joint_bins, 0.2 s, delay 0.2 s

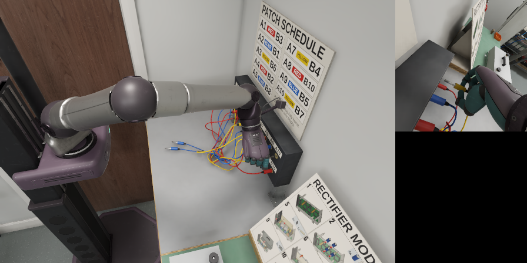R joints 39 62 56 73 99 -77 -56, 656 -168 191, 15 14 -98, -5 -99 -15, 1, tips 17 36 105, 19 58 107, 7 45 62, -10 42 56, -22 42 51. Torso joints 804. Base. Camera 346 -642 836, 15 71 -69, 98 -22 -1

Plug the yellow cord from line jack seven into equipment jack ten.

126 129 128 124 128 127 126 0 128 128 128 128 128 128 128 128 128 128 128 128 128 128 128 128 128 128 128
